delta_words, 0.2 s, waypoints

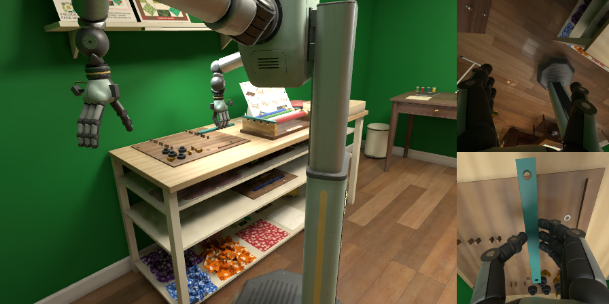R -67 417 1593, -1 100 -2, 66 -1 -75, 16, tips 0 -18 144, 23 16 146, 0 16 147, -23 16 147. L -333 209 771, 0 100 0, 40 0 91, 126, tips 0 76 145, 23 -74 147, 0 -74 147, -23 -74 147. Base. Camera 503, -2 34 94, 100 5 0

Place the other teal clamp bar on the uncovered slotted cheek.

R right 1 up 51 away 1 tipaway 0 close 14t500523490i500489496m500488496r500488495 L right 0 tipaway 0 B500500500
